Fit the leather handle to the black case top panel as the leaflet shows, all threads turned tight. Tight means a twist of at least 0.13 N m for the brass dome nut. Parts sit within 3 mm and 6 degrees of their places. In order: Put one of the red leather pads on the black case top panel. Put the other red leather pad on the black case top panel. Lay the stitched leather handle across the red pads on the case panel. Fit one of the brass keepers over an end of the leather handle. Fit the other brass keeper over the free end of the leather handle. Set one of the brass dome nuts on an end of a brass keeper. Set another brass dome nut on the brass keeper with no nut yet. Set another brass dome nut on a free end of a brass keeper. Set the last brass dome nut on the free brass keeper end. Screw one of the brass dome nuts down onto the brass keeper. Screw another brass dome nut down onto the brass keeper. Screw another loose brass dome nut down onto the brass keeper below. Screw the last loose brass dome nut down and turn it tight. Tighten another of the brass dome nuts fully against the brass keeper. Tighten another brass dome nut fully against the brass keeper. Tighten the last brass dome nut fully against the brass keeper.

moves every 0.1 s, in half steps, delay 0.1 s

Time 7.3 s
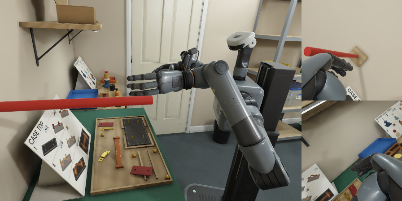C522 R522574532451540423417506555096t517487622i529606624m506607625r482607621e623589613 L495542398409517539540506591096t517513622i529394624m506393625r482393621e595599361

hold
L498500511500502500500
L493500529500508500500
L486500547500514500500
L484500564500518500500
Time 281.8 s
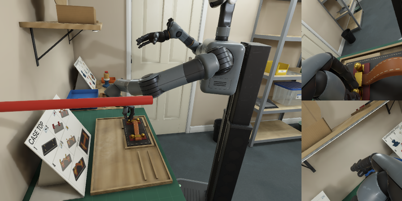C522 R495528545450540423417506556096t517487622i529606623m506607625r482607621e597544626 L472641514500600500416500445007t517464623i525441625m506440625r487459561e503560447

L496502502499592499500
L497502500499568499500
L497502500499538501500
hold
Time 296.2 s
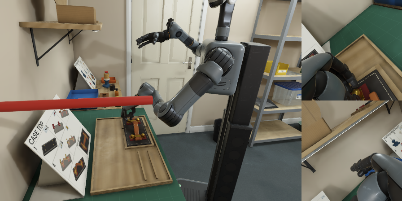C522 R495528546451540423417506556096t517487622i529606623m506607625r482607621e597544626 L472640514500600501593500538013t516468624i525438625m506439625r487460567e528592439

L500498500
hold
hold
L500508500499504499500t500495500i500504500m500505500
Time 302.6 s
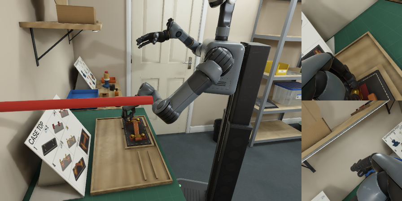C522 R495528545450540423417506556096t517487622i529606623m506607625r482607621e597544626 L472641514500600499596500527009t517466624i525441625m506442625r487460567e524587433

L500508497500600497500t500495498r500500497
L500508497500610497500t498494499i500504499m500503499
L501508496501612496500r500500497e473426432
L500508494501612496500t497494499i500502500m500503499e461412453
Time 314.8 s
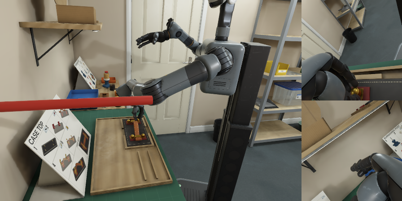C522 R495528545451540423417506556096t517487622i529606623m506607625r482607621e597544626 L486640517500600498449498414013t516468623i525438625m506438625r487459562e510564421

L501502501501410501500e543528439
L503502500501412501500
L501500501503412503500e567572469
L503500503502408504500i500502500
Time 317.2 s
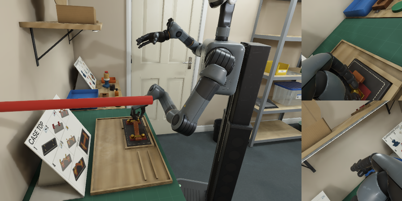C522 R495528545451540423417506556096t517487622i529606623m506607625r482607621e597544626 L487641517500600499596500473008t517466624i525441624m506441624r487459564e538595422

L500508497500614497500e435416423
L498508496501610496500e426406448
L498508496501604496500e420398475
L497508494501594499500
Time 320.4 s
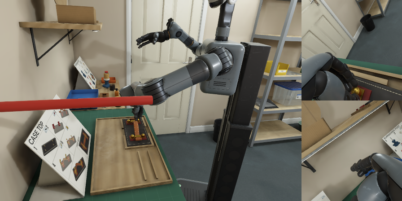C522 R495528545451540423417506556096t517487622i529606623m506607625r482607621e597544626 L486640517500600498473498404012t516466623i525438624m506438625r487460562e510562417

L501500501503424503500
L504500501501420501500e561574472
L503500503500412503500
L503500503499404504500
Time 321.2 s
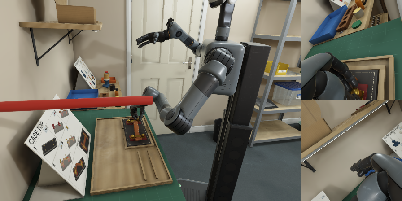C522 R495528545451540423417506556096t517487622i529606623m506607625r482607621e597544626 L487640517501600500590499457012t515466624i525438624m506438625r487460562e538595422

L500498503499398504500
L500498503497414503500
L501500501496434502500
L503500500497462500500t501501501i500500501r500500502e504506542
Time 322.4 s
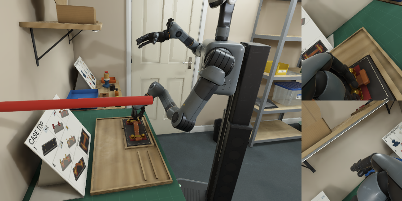C522 R495528546450540423417506556096t517487622i529606623m506607625r482607621e597544626 L487640517499600500595501532008t516465624i524442625m506441625r487460566e543602441

L501508499500554497500t501493497i500503498m500503498
L500508497500582497500t501492497r500499498e477474413
L501508496500602497500r500500497e465454397
L500508494500612497500r500500497e455438401
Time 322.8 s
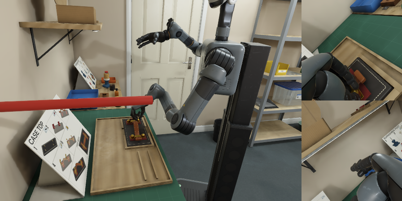C522 R495528545450540423417506556096t517487622i529606623m506607625r482607621e597544626 L487640517500600499599500485007t517465624i524443624m506441624r487459565e538596425

L498508496500616497500t500493498r500500498e446424414
L498508496500612497500e434412436
L497508494501608496500e421398462
L497508494501600496500
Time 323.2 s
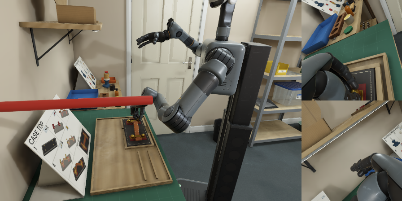C522 R495528545450540423417506556096t517487622i529606623m506607625r482607621e597544626 L487640517499600499553499415007t518465624i524443624m506441624r487459563e523577411

L494508495501590499500
L494508495500584497500
L494508495500580497500t499492498i500502500r500500499e454450544
L493508496499584499500e469486554
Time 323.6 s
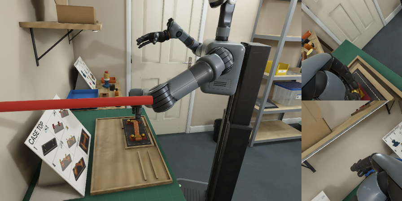C522 R496528545450540423417506556096t517487622i529606623m506607625r482607621e597544626 L487640517499600499488499401007t518465623i525442624m506441624r487459563e510560417

L494506497500594497500e473506573
L494506500500604497500t498494498i500504499
L494506500500612497500
L496506502499614499500t498493498i500505498m500505498r500499499
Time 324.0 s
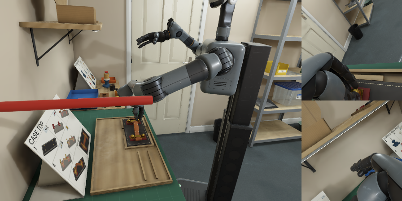C522 R495528545450540423417506556096t517487622i529606623m506607625r482607621e597544626 L486640517499600500425500434007t518464623i525441625m506440625r487459562e505561434

L496506502499614499500e490494619
L497504503499610499500t499491497i500505498m500506497r500499498
L497504503499592499500
L497504503499568499500
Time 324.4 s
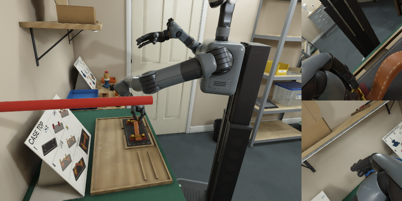C522 R495528545450540423417506556096t517487622i529606623m506607625r482607621e597544626 L486641517500600500401500511006t517464623i524442624m506440625r487458560e504560456

L499504501500536500500t500490497i500506498m500508497r500500499
hold
hold
L499498501499496501500t500493498i500504499m500506498
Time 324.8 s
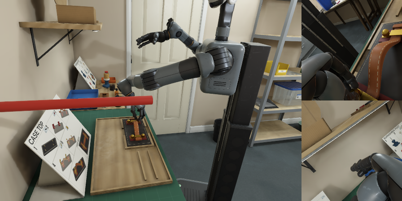C522 R495528545450540423417506556096t517487622i529606623m506607625r482607621e597544626 L486641517501600500406500533006t517463623i524442624m506440625r487458559e505560459

L499494501499488501500t500498500i500501500m500501500
L499496501500470500500t500501500i500499500m500499500e495496479
L500500500501448501500t500503500i500498500m500498499
L501502499501424501500t500504500i500497500
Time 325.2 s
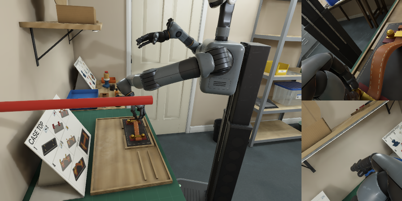C522 R495528546450540423417506556096t517487622i529606623m506607625r482607621e597544626 L486640517500600499401500517006t516463623i525442624m506439625r487458559e504560454

L501502499500406500500e498506414
L501502499500398500500t500501500
L501502499501396501500i500499500
L501502499501396501500e517496399
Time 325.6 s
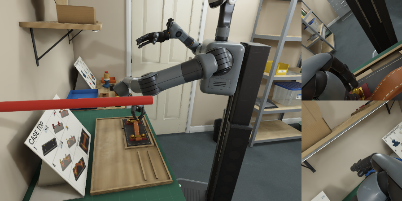C522 R495528545451540423417506556096t517487622i529606623m506607625r482607621e597544626 L486640517500600499414499448011t516466623i525439624m506438624r487458559e505561434

L500502497501398501500
L500502497501404501500m500501500
L501502499501412501500i500501500e527502435
L503502500501420501500e539532446
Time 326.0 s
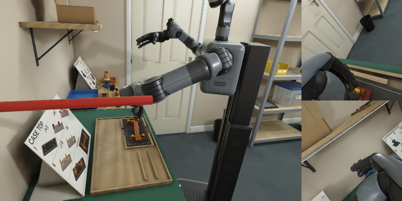C522 R495528545451540423417506556096t517487622i529606623m506607625r482607621e597544626 L486640517500600498473499404012t516466623i525438625m506438624r487458559e509560417

L504502501503424503500
L503502500500418503500i500501499
L503500503500412503500
L502500504500406503500i500501500
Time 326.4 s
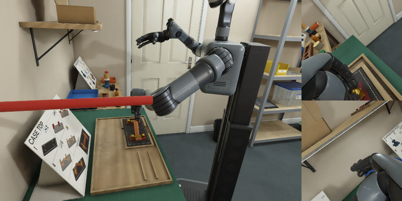C522 R495528545451540423417506556096t517487622i529606623m506607625r482607621e597544626 L486640517501600499533499406011t516466623i525439624m506438624r487458559e521574410

L500500503499400504500
L500500503499396504500
L500500503499394504500
L499500501497396503500
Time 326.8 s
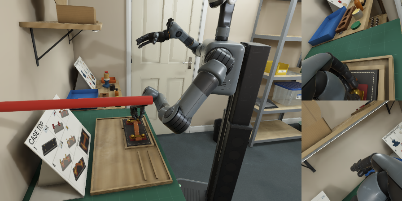C522 R495528545451540423417506556096t517487622i529606623m506607625r482607621e597544626 L487640517501600501589499455011t516466623i525440624m506438624r487458559e536593421

L501500501497398503500e536550599
L501500501496412504500i500499500
L501500501497432503500
L501500501497458500500t500501500r500501503
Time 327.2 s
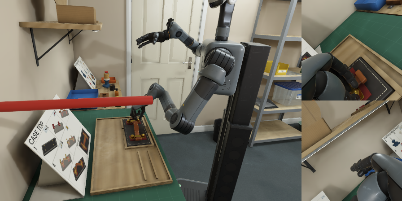C522 R495528545450540423417506556096t517487622i529606623m506607625r482607621e597544626 L486640517500600501597500523011t516466623i525439624m506438624r487458559e542601439

Lr500501504
Lt500502500r500501505
L501500499499500501500r500500504
Li500499500r500500503
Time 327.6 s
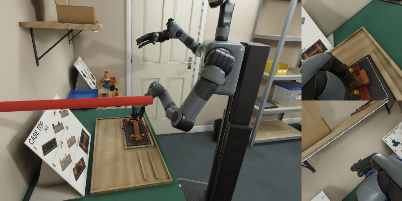C522 R495528545450540423417506556096t517487622i529606623m506607625r482607621e597544626 L487640517500600500594500535013t516467623i525439624m506438624r487460564e543602442

Lt501499500i500501500m500501500r500500502
L500502500500504500500t501496500i500504500m500504500
L499506499500510500500m500504500
L500508497500526500500t500497500i500504500m500504500e489492468
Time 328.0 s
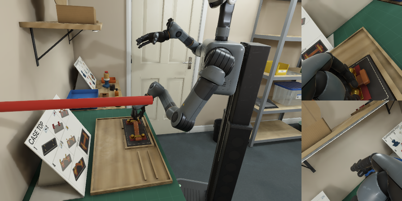C522 R495528545450540423417506556096t517487622i529606623m506607625r482607621e597544626 L487640517500600500594500533009t517466623i525441624m506440624r487459566e543602441

L501506499499548499500t500501500i500499500m500501500e484486447
L500506497500572497500t500494498i500502499m500502499r500500499
L500506497500592497500r500500498e471462408
L500506497500600497500i500503499m500502499r500500497
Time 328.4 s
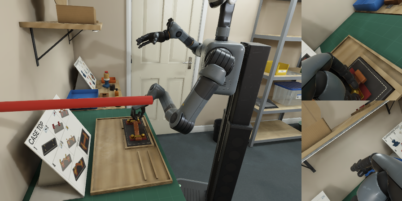C522 R495528545451540423417506556096t517487622i529606623m506607625r482607621e597544626 L486641517500600499600500491008t517466623i525442624m506441624r487459566e538596426

L498506496500604497500m500503499r500500497
L498506496501604499500e445422430
L498506496501602499500
L497506494500598497500
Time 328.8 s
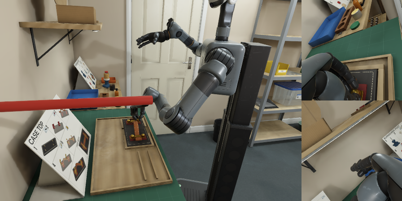C522 R495528545450540423417506556096t517487622i529606623m506607625r482607621e597544626 L487641517499600499564500423007t517465623i524442624m506441624r487459563e526580412

L496506496501590496500
L494506495500584497500
L494506495499580499500
L493506496499578499500e456456547
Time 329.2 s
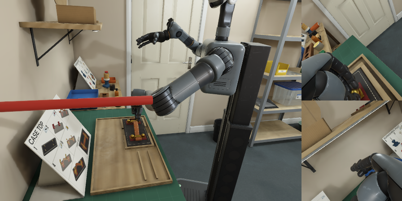C522 R495528545450540423417506556096t517487622i529606623m506607625r482607621e597544626 L487641517499600500502500400007t518465623i525442624m506441624r487459562e511560415

L493506496500580497500
L494506497500588497500
L494504500500596497500
L494504500500602497500
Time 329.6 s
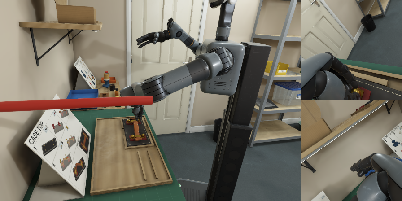C522 R496528545450540423417506556096t517487622i529606623m506607625r482607621e597544626 L486641517499600500442499419007t518465623i525441624m506441624r487459562e506560428

L496504502499604499500t498496499e484502605
L496504502499604499500
L496502502499604499500
L497502500500596500500e502490589
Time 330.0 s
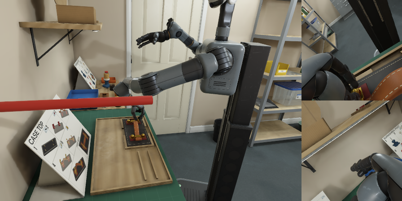C522 R495528545450540423417506556096t517487622i529606623m506607625r482607621e597544626 L486641517500600500401501483007t517464623i525441624m506441625r487459562e504560450

L497502500499578501500
L497502500499552501500
L497502500500524500500i500504499m500504498r500499499
hold
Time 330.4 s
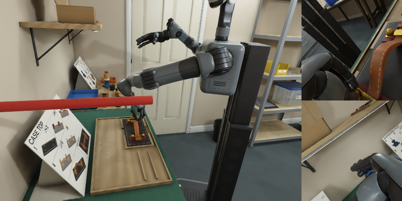C522 R495528545450540423417506556096t517487622i529606623m506607625r482607621e597544626 L486641517500600500405500532007t517464623i525441624m506441625r487459562e504559459

hold
L497502500499500501500
L497500500t500498499i500502499m500502499
L497494500499496501500t500499500i500501500m500501500
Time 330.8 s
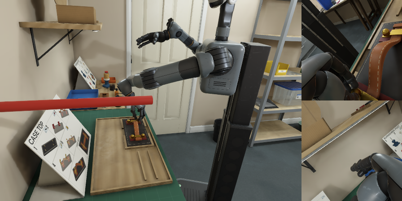C522 R495528545450540423417506556096t517487622i529606623m506607625r482607621e597544626 L486641517500600500406500533007t516464623i525441624m506441625r487458562e504559460

L497492500500482500500t500501500i500499500m500499500
L499496501500460500500t500502500i500498500m500499500
L501502499500436500500t500502500
L501504499501414501500e494504424
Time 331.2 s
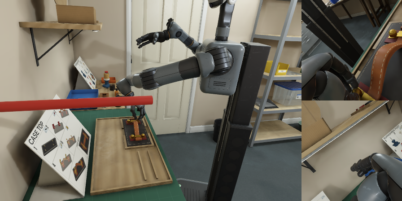C522 R495528546451540423417506556096t517487622i529606623m506607625r482607621e597544626 L486640518500600499401500512010t516465623i525440624m506439625r487458562e504560453

L500502497501400501500
L501500499501396501500
L501502499501394501500e513498395
L501502499501394501500
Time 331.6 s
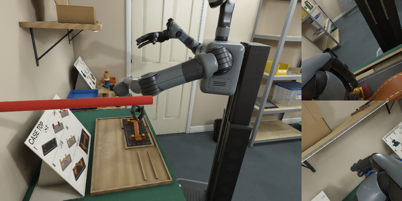C522 R495528545451540423417506556096t517487622i529606623m506607625r482607621e597544626 L486640517499600499419499441011t516466623i525439624m506439625r487458562e505560432

L500502497501400501500
L500502497501410501500i500501500
L501502499501420501500e528510444
L501502501501426501500i500502500e539538452
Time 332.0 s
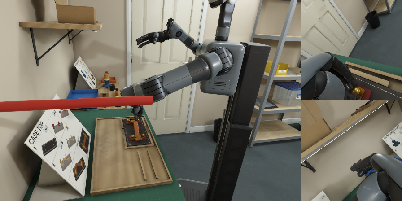C522 R495528545451540423417506556096t517487622i529606623m506607625r482607621e597544626 L486640517500600498479498402011t516466623i525438625m506439625r487458562e509559416

L501500501501426501500
L504500501503420503500
L504500501502414504500
L503500503499406504500i500501499
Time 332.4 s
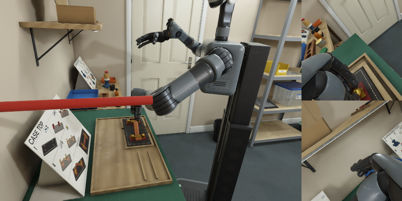C522 R495528545451540423417506556096t517487622i529606623m506607625r482607621e597544626 L486640517501600499537499407010t516466623i525439625m506439625r487458562e521574410

L500500503499398504500
L500500503499394504500
L500500503499394504500i500499500
L500500503499394504500e540562592
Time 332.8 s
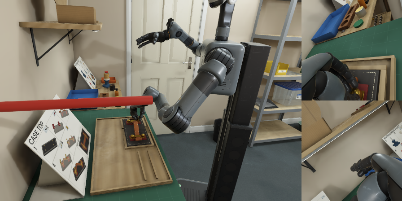C522 R495528545451540423417506556096t517487622i529606623m506607625r482607621e597544626 L486640517501600500591499459010t516466623i525440624m506439625r487458562e535593421

L501500501497398503500
L503498503497416503500
L503498503499440501500
L501500501499468501500i500499501m500499500r500501502e504504537
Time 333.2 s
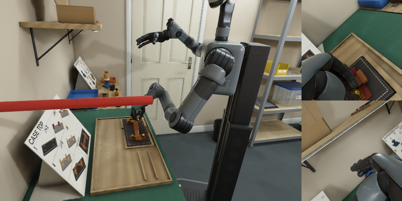C522 R495528546450540423417506556096t517487622i529606624m506607625r482607621e597544626 L486640517500600501596500526011t516466623i525439624m506439625r487458562e541601439

L501500499497490500500t500501501r500501503
Lr500501504
Lt500502501
Lt501497500i500504500m500504500r500500502
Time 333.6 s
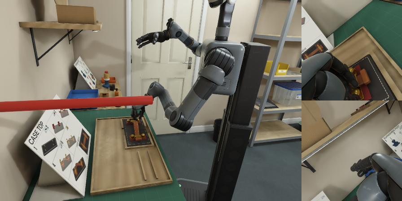C522 R495528545451540423417506556096t517487622i529606623m506607625r482607621e597544626 L487640517500600500594500535013t516467624i525438625m506438625r487460565e541600441

L500504500500504500500t501494500i499506500m500506500
L500508500500514500500i499506500m500506500
L500508500500534500500t500499500i500502499m500502499
L501508499500554500500t501493497i500504498m500504497r500500499
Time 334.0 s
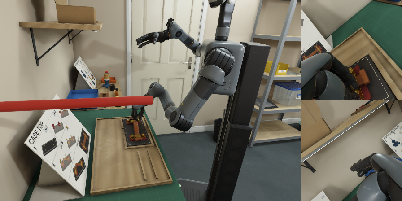C522 R495528545450540423417506556096t517487622i529606623m506607625r482607621e597544626 L486640517500600500596500527007t517465624i524442626m506442626r487460566e540600437

L500508497500578497500r500500498e476472417
L500508497500596497500m500504498r500500497e465454405
L500506497500604497500t500493498i500503499r500500497e460440408
L498506496500606497500
